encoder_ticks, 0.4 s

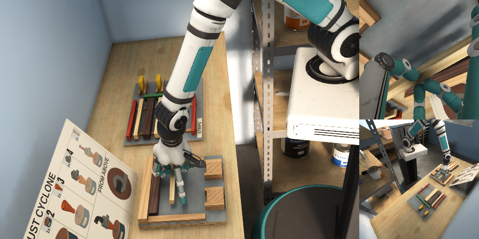R joints -35 36 115 -22 24 40, 486 256 79, 17 -6 -98, 95 26 15, 13, tips 0 -14 133, 102 -33 138, 8 12 132, -8 12 132, -102 -33 138. Torso joints 715. Base. Camera 116 982 985, 30 -69 -66, -95 -28 -14
1646,2461,3358,1802,2320,2506,13,0,-14,133,102,-33,138,8,12,132,-8,12,132,-102,-33,138,715,0,0,2048

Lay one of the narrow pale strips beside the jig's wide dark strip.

1639,2519,3286,1808,2327,2500,9,0,-12,131,103,-33,138,8,11,132,-7,10,131,-101,-33,138,715,0,0,2048
